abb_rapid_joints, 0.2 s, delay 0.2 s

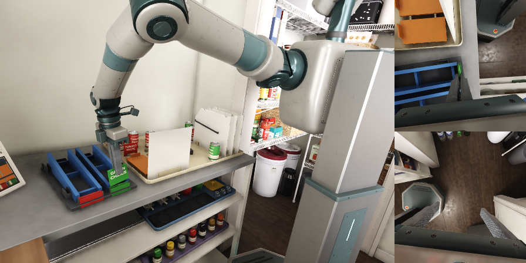R joints 21 109 -54 139 -102 56 -140, 278 -497 143, 0 0 -100, 0 -100 0, 128. L joints 55 115 -96 105 -73 49 93, 207 700 91, 5 -13 -99, -92 -40 0, 4. Torso joints 764. Base. Camera -527 752 467, 87 -40 -29, -39 -92 10
T_ROB_R: MoveAbsJ [21.2,109.2,-53.5,139.0,-101.8,56.3,-139.6], vmax, fine, tool0;
T_ROB_R: g_MoveTo 128.0;
T_ROB_L: MoveAbsJ [55.0,114.6,-95.9,104.5,-73.4,49.1,93.4], vmax, fine, tool0;
T_ROB_L: g_MoveTo 3.8;
Set_torso [763.8];
Set_base [0.0,0.0,0.0];

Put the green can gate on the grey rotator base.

T_ROB_L: MoveAbsJ [54.8,114.1,-96.4,104.4,-73.6,48.3,93.8], vmax, fine, tool0;
T_ROB_L: g_MoveTo 0.5;
Set_base [0.0,-0.1,0.0];
